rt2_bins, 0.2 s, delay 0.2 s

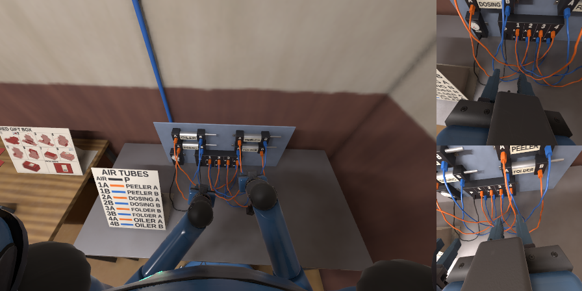R 450 -97 1095, 68 8 -73, 11 -99 0, 27. L 412 84 1039, 68 10 -73, -4 -99 -17, 38. Base. Camera 107 3 1721, 62 3 -78, 4 -100 0

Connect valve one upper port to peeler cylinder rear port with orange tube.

0 117 122 123 129 123 136 37 125 140 137 117 124 125 39 128 128 128
